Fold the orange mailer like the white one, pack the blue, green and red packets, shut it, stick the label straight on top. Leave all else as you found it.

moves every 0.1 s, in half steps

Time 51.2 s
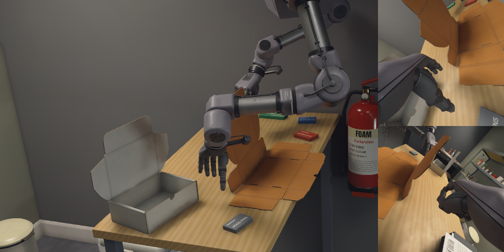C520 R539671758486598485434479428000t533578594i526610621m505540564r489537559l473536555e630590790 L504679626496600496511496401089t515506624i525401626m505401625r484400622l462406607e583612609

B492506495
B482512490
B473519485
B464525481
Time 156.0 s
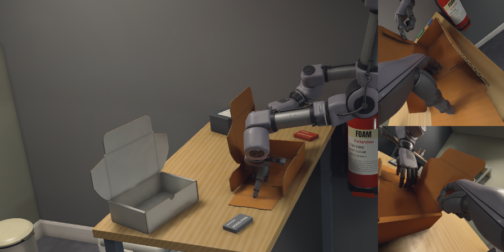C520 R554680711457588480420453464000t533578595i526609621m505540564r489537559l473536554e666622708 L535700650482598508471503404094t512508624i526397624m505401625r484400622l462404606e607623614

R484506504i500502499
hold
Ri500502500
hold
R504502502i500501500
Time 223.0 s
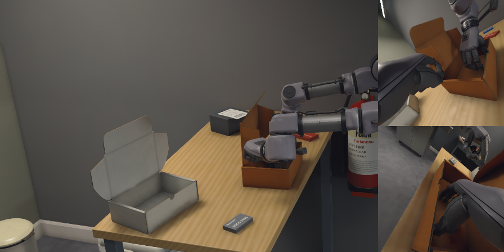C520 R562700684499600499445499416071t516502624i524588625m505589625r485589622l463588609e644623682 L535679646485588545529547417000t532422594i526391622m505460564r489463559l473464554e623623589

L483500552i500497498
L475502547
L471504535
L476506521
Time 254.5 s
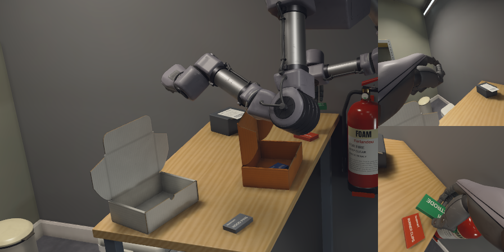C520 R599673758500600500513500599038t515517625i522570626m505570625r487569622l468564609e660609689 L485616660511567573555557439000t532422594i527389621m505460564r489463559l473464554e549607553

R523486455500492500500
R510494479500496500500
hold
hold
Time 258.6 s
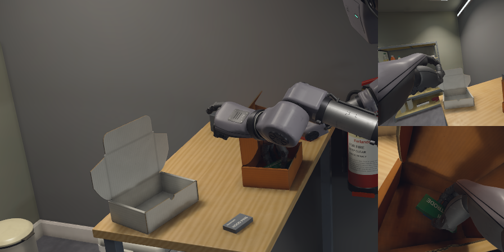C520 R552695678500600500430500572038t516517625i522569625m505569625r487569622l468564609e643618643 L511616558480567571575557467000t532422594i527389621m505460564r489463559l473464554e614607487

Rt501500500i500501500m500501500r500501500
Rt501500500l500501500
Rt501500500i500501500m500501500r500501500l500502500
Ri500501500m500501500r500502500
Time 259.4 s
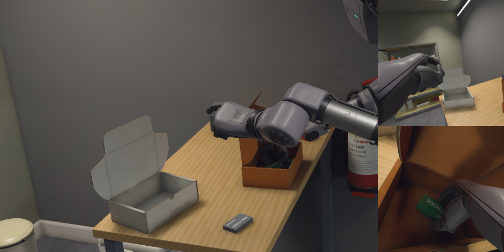C520 R552695678500600500430500572054t516510625i523579626m505578626r486578622l466574609e643618643 L511616558480567571575557467000t532422594i527389621m505460564r489463559l473464554e614607487

Rt499501500l499507500
Rt499502500l499504500
Ri500499500
hold
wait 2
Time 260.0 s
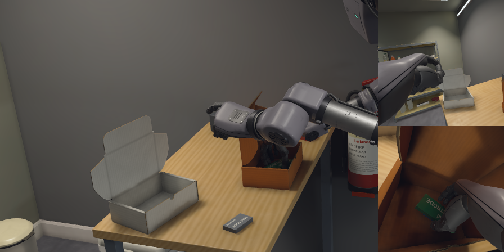C520 R552695678500600500430500572055t515512625i524581626m505582626r486582621l465581609e643618643 L511616558480567571575557467000t532422594i527389621m505460564r489463559l473464554e614607487

R502482498t500497500i500504500m500504500r500504500l499503500
R506460497t500493500i501508500m500507500r499507500l498507500
R512432495t500490500i501510500m500510500r499510500l498509499
R517416494500502500500
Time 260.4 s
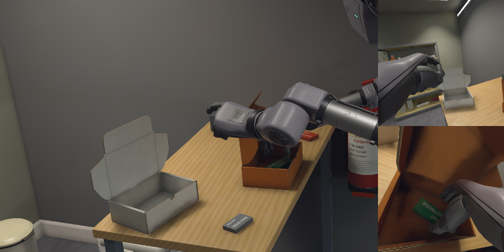C520 R554684678500600500431500572072t515504625i524590626m505591626r485591621l463590609e647616641 L511616558480567571575557467000t532422594i527389621m505460564r489463559l473464554e614607487

R532436501500516500500l499503499
R547468509500530498500
R552488515498536498500
R550494521498536500500i500501500
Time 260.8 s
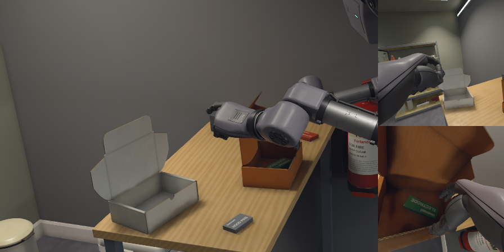C520 R564677680500600499448501585076t515501625i525592626m505593626r485593621l462592608e653612638 L511616558480567571575557467000t532422594i527389621m505460564r489463559l473464554e614607487

R545498529500536500500
R542498536500538500500
R538500540500538500500
R537500546500538500500
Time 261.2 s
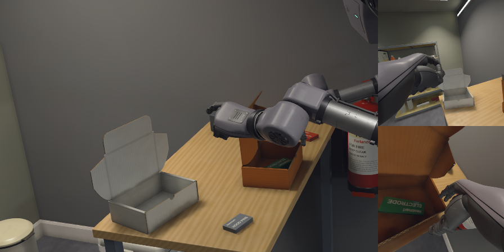C520 R573677687499600499474501596077t515501625i525592626m505593626r485593621l462592608e657611643 L511616558480567571575557467000t532422594i527389621m505460564r489463559l473464554e614607487

R533502551500538500500
R530502553500538500500
R528502555498538500500
R524502560498538500500
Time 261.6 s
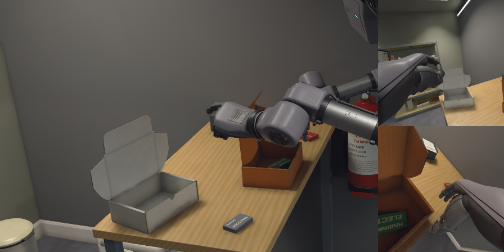C520 R579677699498600498502502600077t515501625i525592626m505593626r485593621l462592608e658610657 L511616558480567571575557467000t532422594i527389621m505460564r489463559l473464554e614607487

R523504564500538500500
R521506564500538498500
R519506564500538498500
R517504567500536500500
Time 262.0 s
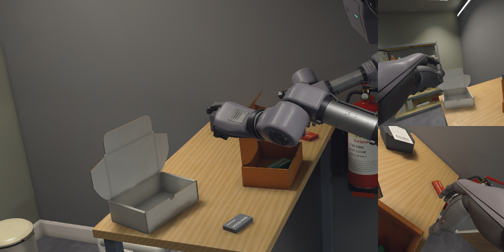C520 R584679713497600498531503595077t515501625i525592626m505593626r485593621l462592608e656607674 L511616558480567571575557467000t532422594i527389621m505460564r489463559l473464554e614607487

R517506567500538498500
R515508565500536498500
R511508567502538498500
R511508569502538498500
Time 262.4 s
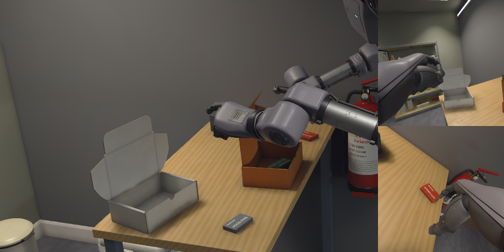C520 R587680728498600499556502583077t515501625i525592626m505593626r485593621l462592608e650603689 L511616558480567571575557467000t532422594i527389621m505460564r489463559l473464554e614607487

R511508567502538496500
R511508563502536496500
R508506554502530498500
R504506538500522498500
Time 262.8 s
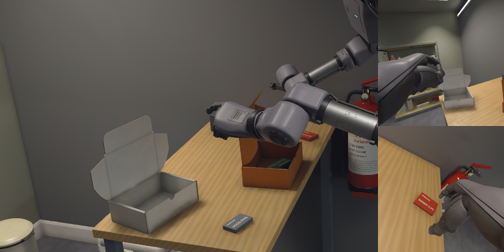C520 R589682740499600500575500567077t515501625i525592626m505593626r485593621l462592608e642601699 L511616559480567571575557467000t532422594i527389621m505460564r489463559l473464554e614607487

R502504520500512498500
R501500506
hold
hold
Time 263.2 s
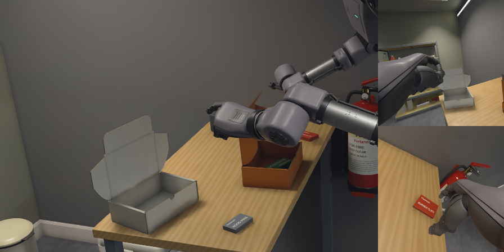C520 R589682742500600500577500564077t515501625i525592626m505593626r485593621l462592608e640600700 L511616558480567571575557467000t532422594i527389621m505460564r489463559l473464554e614607487

R501510510m500499500r500497500l500499501
R504524522t500503500i500497500m500496500r500496500l501496501
R508540535l501497501
R509550545i500497500
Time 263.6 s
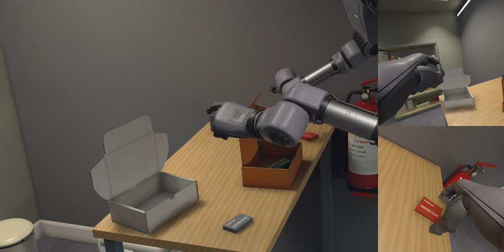C520 R591689748500600500577500564071t515503625i524590626m505589626r485589621l463589609e638603699 L511616558480567571575557467000t532422594i527389621m505460564r489463559l473464554e614607487

R506550536i500500499
R504548520t501510500i500496500m500497499
R501540508t500501500i500499500m500499500
R500532502t500502500i500497500m500499500
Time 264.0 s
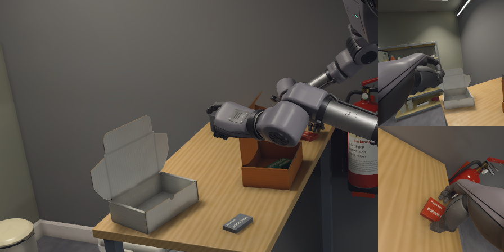C520 R591698752500600500577500564065t515508625i524587626m505587625r485589621l463589609e631608695 L511616558480567571575557467000t532422594i527389621m505460564r489463559l473464554e614607487

R500518500t500497499i500501500m500501500
hold
Rt500498500
hold
Rt500503500i500499500m500498500r500498500l501498500
Rt500505500i500496500m500495500r500495500l501494500
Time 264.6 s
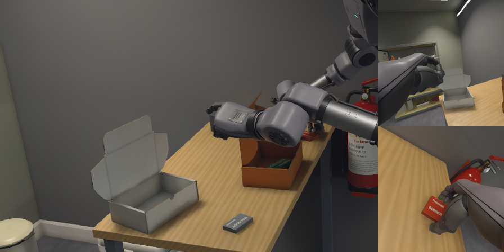C520 R591700752500600500577500564065t515507624i524588626m505587625r486588621l464587609e629609694 L511616558480567571575557467000t532422594i527389621m505460564r489463559l473464554e614607487

Ri500496500m500495500r501495500
Rt500505500i500495500m500495500r500495500l501495500
Rt500504500i500495500m500495500r500495500l501495500
Rt500504500i500495500m500495500r500495500l501495500
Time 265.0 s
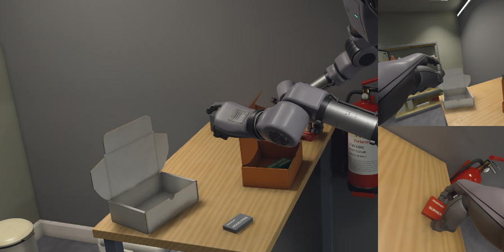C520 R591700752500600500577500564053t515513624i524581626m505580625r486581621l465579609e629609694 L511616558480567571575557467000t532422594i527389621m505460564r489463559l473464554e614607487

Rt500504500i500495500m500495500r500495500l501495500
Rt500504500i500495500m500495500r500495500l501495500
Rt500499500i500495500m500499500r500495500l501495500
Rt500501500i500499500r500495500
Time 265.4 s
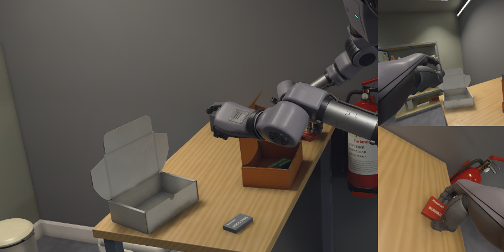C520 R591700752500600500577500564049t515512625i523576626m505577625r487575621l467573609e629609694 L511616558480567571575557467000t532422594i527389621m505460564r489463559l473464554e614607487

Rt500507499i500499499m500499499r500501500l500499500
Rt501513498i500497499m500498499r500501500
Ri500494499m500497499r500498500
Rt500511499i499493499m500496499
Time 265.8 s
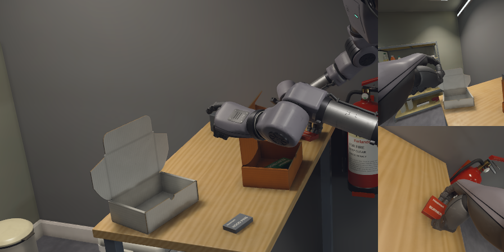C520 R591700752500600500577500564047t515515624i523577625m505577625r487576622l467572609e629609694 L511616558480567571575557467000t532422594i527389621m505460564r489463559l473464554e614607487

Ri499492499m500495499l500499500
hold
Ri500494500r500497499
hold
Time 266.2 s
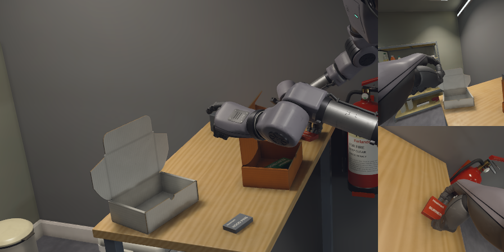C520 R591700752500600500577500564046t515514624i523576625m505576625r487575621l467572609e629609694 L511616558480567571575557467000t532422594i527389621m505460564r489463559l473464554e614607487

hold
R500482500
R500462496500498500500
R492452485500486500500
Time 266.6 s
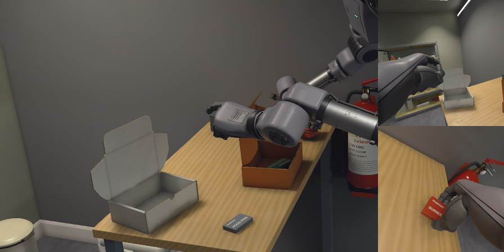C520 R591694751500600500576500566046t515514624i523576626m505576625r487575621l467572609e632607696 L511616559480567571575557467000t532422594i527389621m505460564r489463559l473464554e614607487

R487454469500474500500
R483466457498468498500
R481478452498464498500
R480482448500462500500
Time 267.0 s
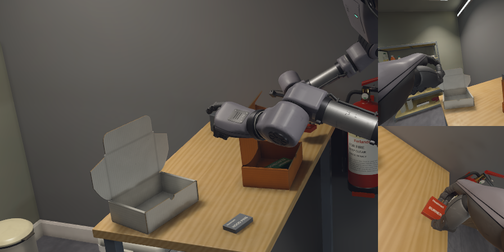C520 R587688742501600500557499582046t515514624i523576626m505576625r487575621l467572609e641604696 L511616558480567571575557467000t532422594i527389621m505460564r489463559l473464554e614607487

R482482446500462500500
R482482444500462500500
R482482440500462500500
R483482433500462500500
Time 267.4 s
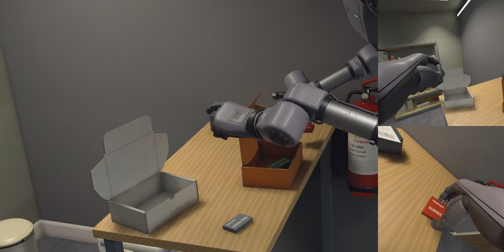C520 R583683729501600501531499595046t515514624i523576626m505576625r487575621l467572609e649605688 L511616558480567571575557467000t532422594i527389621m505460564r489463559l473464554e614607487

R483482433498464502500
R483480429498464502500
R482480427500464500500t501512499m500498500r500498500
R480482422500462502500
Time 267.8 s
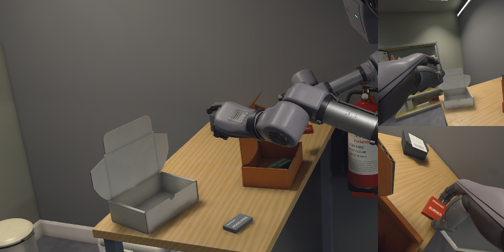C520 R579679713501600501503499600046t515515624i523576626m505576625r487575621l467572609e655607676 L511616558480567571575557467000t532422594i527389621m505460564r489463559l473464554e614607487

R480484422500462502500
R478486422500462502500
R472488423500464502500
R468490427500464502500
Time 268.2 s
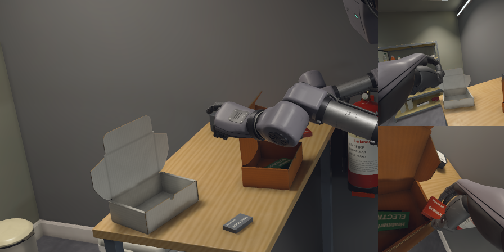C520 R574676696499600502476498597046t515515624i523576626m505576625r487575622l467572609e658609658 L511616558480567571575557467000t532422594i527389621m505460564r489463559l473464554e614607487

R465494433500462500500
R459500438498462500500
R454504444498462500500
R449508453498462500500
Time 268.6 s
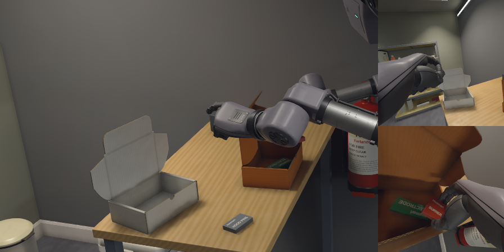C520 R564676684500600501449499586046t515515624i523576626m505576625r487575622l467572609e656612643 L511616558480567571575557467000t532422594i527389621m505460564r489463559l473464554e614607487

R448512461498464500500
R449526471498468500500
R454544479498472498500
R471554489498484498500
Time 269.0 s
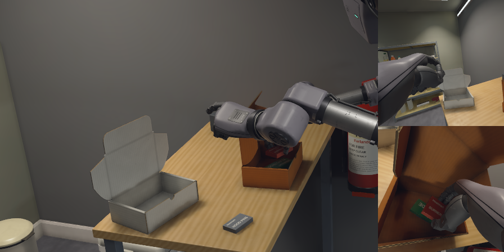C520 R554683678500600500431500572046t515515624i523576626m505576625r487575622l467572609e648615640 L511616558480567571575557467000t532422594i527389621m505460564r489463559l473464554e614607487

R484558498
R494546503
R498530502500500502500
R500512502
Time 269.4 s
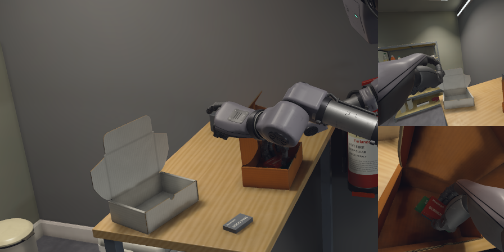C520 R552692678500600500430500572046t515515624i523576626m505576625r487575622l467572609e644617642 L511616558480567571575557467000t532422594i527389621m505460564r489463559l473464554e614607487

R502504500
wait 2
Rt500509499i500495499r500498500
Rt500503500i500498500m500499500r500499500
Rt500499500i500501500m500501500r500501500
Rl500501500
Ri500501500m500501500r500501500l500502500
Rt500499500i500501500m500501500r500501500
Rt500497500i500503500m500503500r500503500l499504500
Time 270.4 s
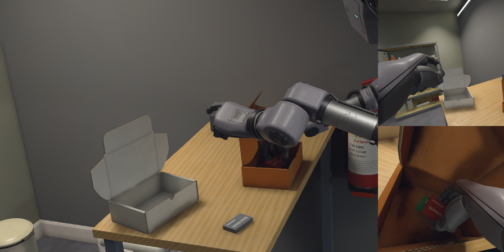C520 R553692678500600500430500572050t515513624i523578626m505578625r487577622l466573609e645617642 L511616558480567571575557467000t532422594i527389621m505460564r489463559l473464554e614607487

Rt500494500i501507500m500507500r499508500l498508500
Rt500496500l498510500
Rt500498500l499506500
Rl499504500
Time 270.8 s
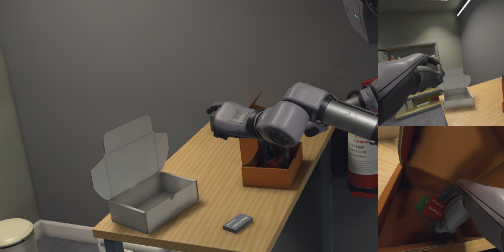C520 R553692678500600500430500572062t515508625i524585626m505585625r486585622l464584609e645617642 L511616558480567571575557467000t532422594i527389621m505460564r489463559l473464554e614607487

Rt500501500
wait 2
Lt500502502
Lt499515515i500502501m500502511r500502505l500501501
Lt494544530i500503502m500490540r501501527l501504515
Lt488570528i499505504m500459557r499479555l499493541
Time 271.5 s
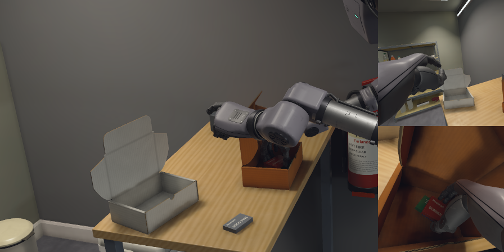C520 R553692678500600500430500572061t515509625i524585626m505585625r486585622l464585609e645617642 L511616558480567571575557467000t531439611i526391622m505462581r489466568l474466559e614607487

Lt485566514m500435545r496444555l492459551
Lt488547499i500502501m500446519r495433531l486432530
Lt494524495r496454507l489448507
Lm500490499
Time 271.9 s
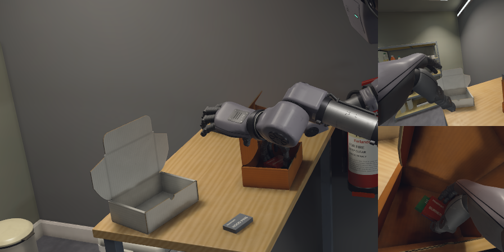C520 R553692678500600500430500572061t515509625i524585626m505585625r486585622l464585609e645617642 L511616558480567571575557467096t516508624i526394624m505398626r485401623l462407607e614607487

Lr499493499l499493497
hold
hold
Ll500498499
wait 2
Ll500499500
hold
Ll500499500
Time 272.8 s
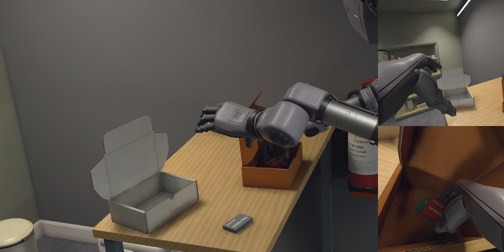C520 R553692678500600500430500572061t515509625i524585626m505585625r486585622l464585609e645617642 L511616558480567571575557467096t515512623i526394624m505394625r484394622l460398603e614607487

hold
hold
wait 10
R502482500 L495506509497500492500t500492502i499508502m500503500r500502500l501503501
R506460497 L488514517494502485500t500489502i499511502m500506500r501506500l501505503
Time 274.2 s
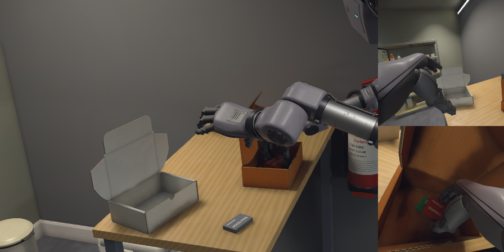C520 R553689677500600500430500572061t515509625i524585626m505585625r486585622l464585609e645617642 L511617560483569570578553466096t515508624i525399625m505395625r484395622l461402606e614609490

R510438495500496500500 L481522528492502477500t500487501i499512501m500509500r501509500l501507503
R515430488498490500500 L479526530489502471500t500488500i499511500m500510500r501510500l501506503
R518450482496480504500 L477528533489502469500t500490500i499510500m500511500r501510500l502508503
R519478472495468507500 L477526535489504469500t500491500i499510500m500511500r501510500l502508502
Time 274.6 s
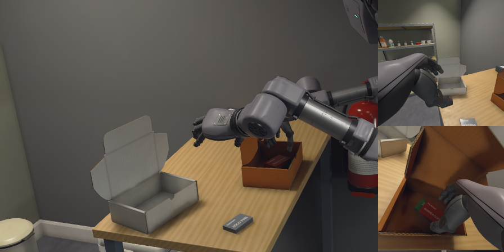C520 R556678674498600498423499564061t515509625i524585626m505585625r486585622l464585609e652613639 L507623566500576565586533462067t515493625i524414626m505409625r485409622l463412609e605620511

R519492468495464507500 L483522530491504473500i499508500m500511500r501510500l502509501
R521494466493464507500 L486518522492502479500t500496500i500503500m500510500r501510500l501503499
R521494466493464507500 L493510511495502488500t499497500i500502500m500505500r500504500
R521494466493462507500 Lt499502500m500500499r500504500
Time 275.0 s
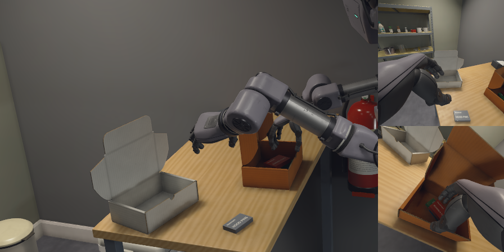C520 R560676667494600493408497540061t515509625i524585626m505585625r486585622l464585609e660608639 L505626570511578562589520458053t515487625i524420626m505419625r486418622l465418609e596624525

R518494464493462507500 Lt500495499i500505499m500501499l500501499
R518494464493464507500 Lt500500499i500501500m500502500r500501500
R520494462493464507500 Lt500498500i500501500m500500501r500501500
R520494460493464507500 Li500498500m500501500l500501500
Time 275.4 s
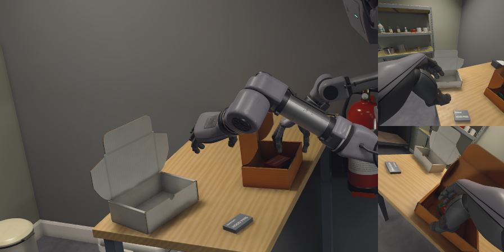C520 R564675658492599487401494514061t515509625i524585626m505585625r486585622l464585609e666604641 L505626570511578562589520458051t515486624i523422626m505419625r486420622l465419609e596624525

R520494458493462507500 Li500499500m500501500
R520494458495462507500
R522494458495462507500
R522496458492464505500
